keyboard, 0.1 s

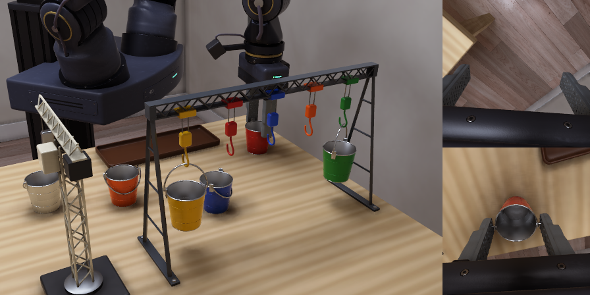R 78 370 850, 0 100 0, -35 0 94, 56. L 92 269 1113, 0 100 0, 33 0 94, 110. Camera 426, 1 44 90, 100 -2 0

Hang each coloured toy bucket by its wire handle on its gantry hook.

R> a2 r8 s3 i1 e3 l2 x2
